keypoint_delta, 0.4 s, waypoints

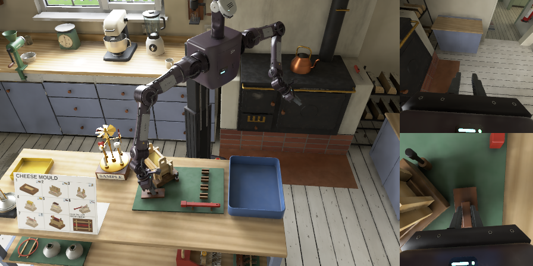R -279 1363 1086, 28 96 1, 5 0 -100, 19. L 637 1230 1709, 76 65 -7, -9 1 -100, 26. Base. Camera 1409, -1 66 75, 100 2 0

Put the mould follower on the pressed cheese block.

R499419523515496469508496508 L500500500501499500501499500
